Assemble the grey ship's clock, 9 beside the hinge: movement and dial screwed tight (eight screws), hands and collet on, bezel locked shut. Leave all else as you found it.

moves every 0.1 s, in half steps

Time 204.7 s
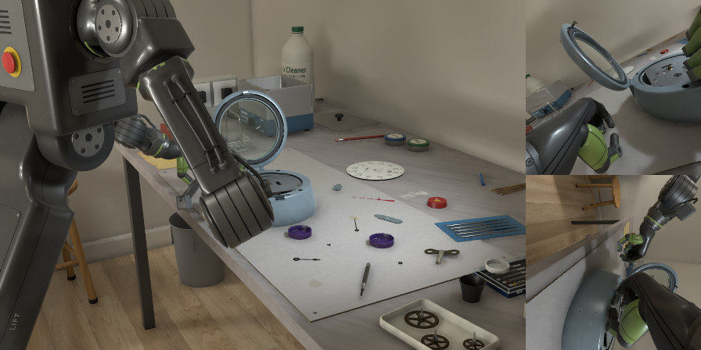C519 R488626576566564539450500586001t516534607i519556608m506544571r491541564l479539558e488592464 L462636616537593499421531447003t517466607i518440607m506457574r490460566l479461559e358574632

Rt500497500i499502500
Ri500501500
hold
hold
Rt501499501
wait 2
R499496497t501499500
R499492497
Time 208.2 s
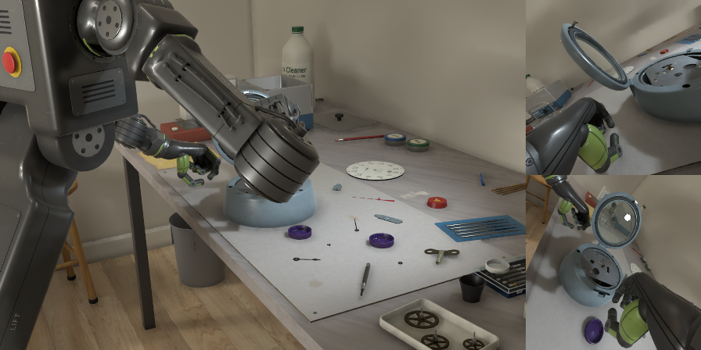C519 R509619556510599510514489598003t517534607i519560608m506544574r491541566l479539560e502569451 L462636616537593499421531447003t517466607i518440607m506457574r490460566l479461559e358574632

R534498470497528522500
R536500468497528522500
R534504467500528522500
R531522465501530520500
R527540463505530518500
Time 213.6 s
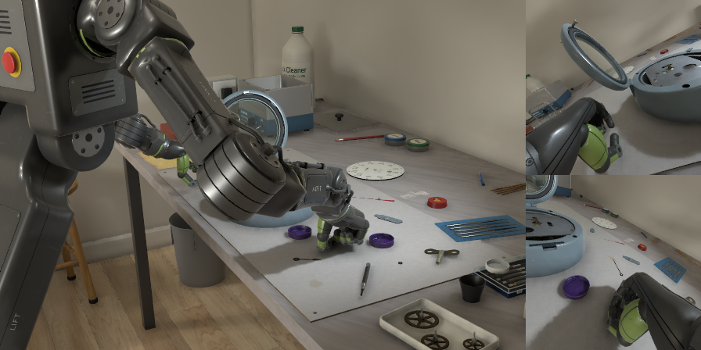C519 R528643537481595523569496573000t518538606i519553608m506544573r490541565l478539559e491572443 L462636616537593499421531447003t517466607i518440607m506457574r490460566l479461559e358574632

Rt500501499i500499499
Ri500499500r500500499
Rm500500499
hold
hold
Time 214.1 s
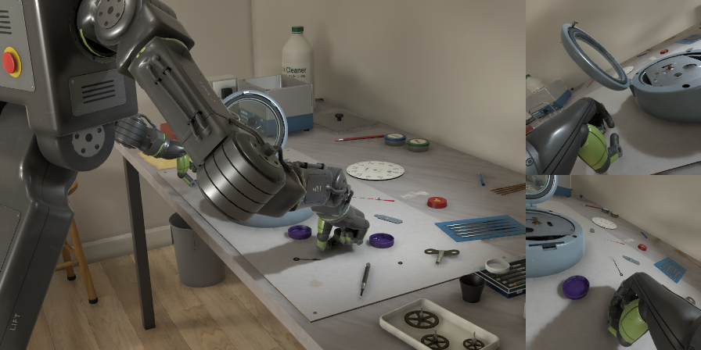C519 R528643537481595523569496573000t518538606i519552608m506544572r490540564l478539558e491572443 L462636616537593499421531447003t517466607i518440607m506457574r490460566l479461559e358574632

R497494501
R498490499
R498488499
R497490501
R497492501
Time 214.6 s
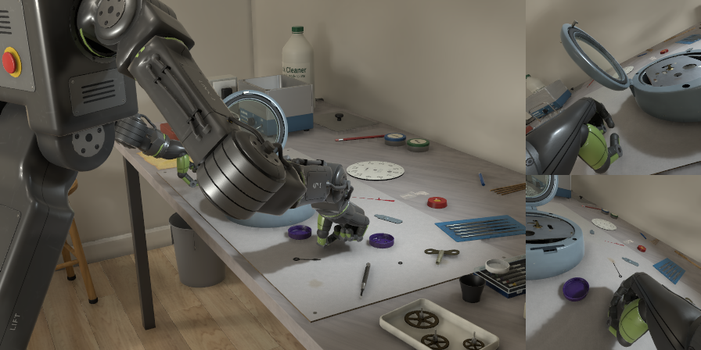C519 R528641537481595523569496573000t518538606i519553608m506544571r490540564l478539558e491572443 L462636616537593499421531447003t517466607i518440607m506457574r490460566l479461559e358574632

hold
hold
hold
R499482502496500499500
R496464507489498498500
R488456514483494489500
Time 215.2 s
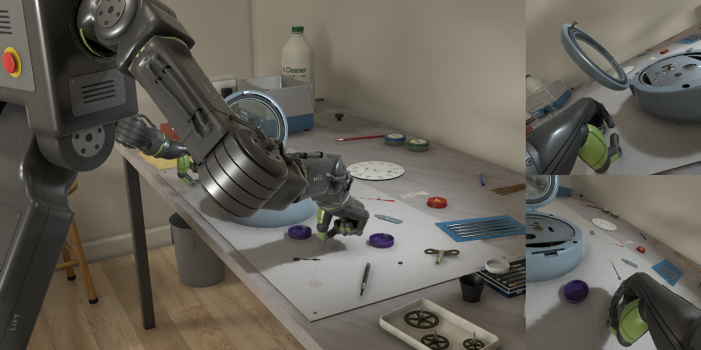C519 R528637538481596520568498573000t518538606i519553608m506544571r490540564l478539558e492571443 L462636616537593499421531447003t517466607i518440607m506457574r490460566l479461559e358574632

R481456521480490479500
R478458526479490474500
R478460526478490471500
R479460524478490471500
R479460524479490474500
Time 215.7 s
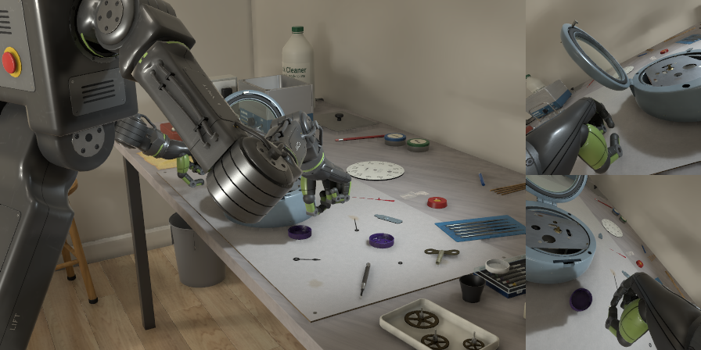C519 R524627543504600499561498579000t518538606i519553608m506544571r490540564l478539558e494576449 L462636616537593499421531447003t517466607i518440607m506457574r490460566l479461559e358574632

R477460528479488474500
R472464532479486474500
R460472545484480480500
R447480561492472487500
R440488573497466493500
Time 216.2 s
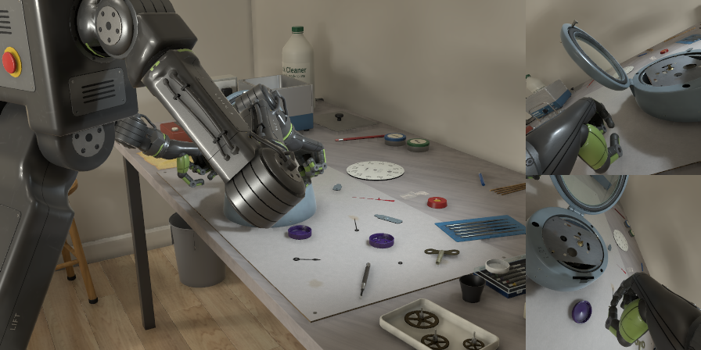C519 R515619554525596487547500588000t518538606i519553608m506544571r490540564l478539558e498584464 L462636616537593499421531447003t517466607i518440607m506457574r490460566l479461559e358574632

R436496578501464498500
R435498577500464500500
R435498577500464500500
R435498577502462501500
R436498578502464501500
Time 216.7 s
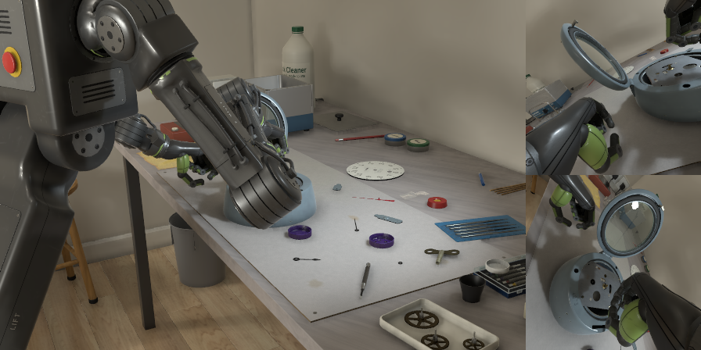C519 R499618576529595496514500599000t518538606i519553608m506544571r490540564l478539558e498593483 L462636616537593499421531447003t517466607i518440607m506457574r490460566l479461559e358574632

R436496578502464501500
R437496573501466498500
R452498554501474491500
R469500532502484482500
R484500513506492473500
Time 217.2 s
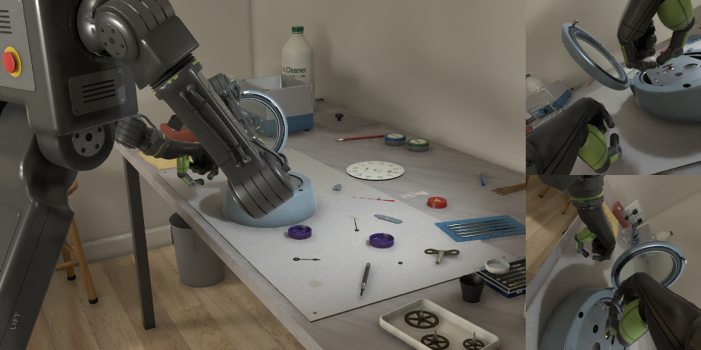C519 R485618593536593504488501599000t518538606i519553608m506544571r490540564l478539558e496596500 L462636616537593499421531447003t517466607i518440607m506457574r490460566l479461559e358574632

R492500502506496466500
R492502497506500466500
R495504497506500466500
R497504498504500465500
R497504498504500465500
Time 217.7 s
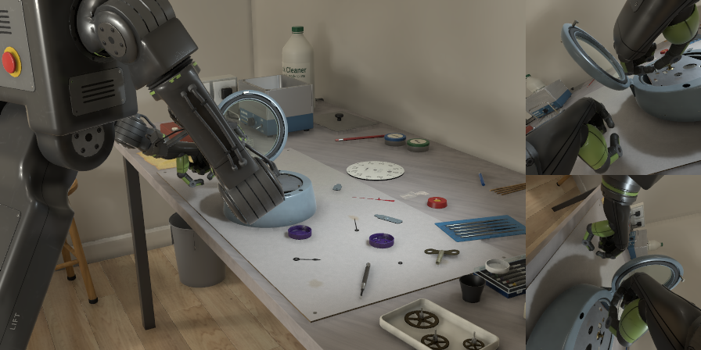C519 R485619594564576509486500599000t518538606i519553608m506544571r490540564l478539558e491599500 L462636616537593499421531447003t517466607i518440607m506457574r490460566l479461559e358574632

R495516497505500474500
R497526498504500483500
R499518497
R499504497499500497500
hold
